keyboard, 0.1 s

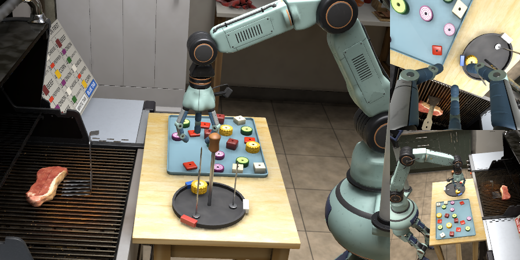R 47 737 1345, 1 100 -2, -4 -2 -100, 52, tips 0 -34 146, 30 17 147, -30 17 146. Base. Camera 1832, 3 47 88, 100 -6 0

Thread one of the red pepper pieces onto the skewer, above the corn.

> a2 f9 w8 e4
